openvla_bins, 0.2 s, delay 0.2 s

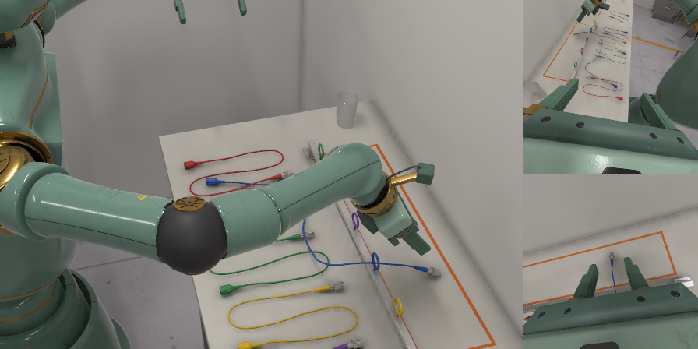R 253 100 1199, 59 51 63, 22 64 -73, 47. L -96 -318 1427, 22 95 -21, -97 18 -19, 110. Camera 997, -2 -75 -67

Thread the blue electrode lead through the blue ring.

123 124 123 127 129 125 116 128 128 128 128 128 128 255
